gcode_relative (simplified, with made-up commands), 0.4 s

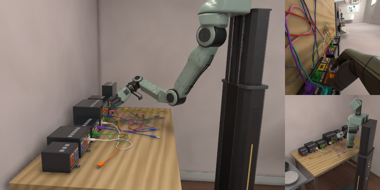R 561 -390 116, 76 -17 -63, 26 96 5, 17, tips 19 31 149, 20 81 150, 8 52 87, -13 48 78. Base. Camera 646 1164 525, -18 -96 -20, -98 18 1

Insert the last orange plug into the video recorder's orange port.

G91 G1 X-12.4 Y36.4 Z16.4 A-0.4 B-0.1 C4.5 S16.1
M100 (middle) 0.2 0.2 1.4
M100 (ring) 0.0 -0.1 1.0
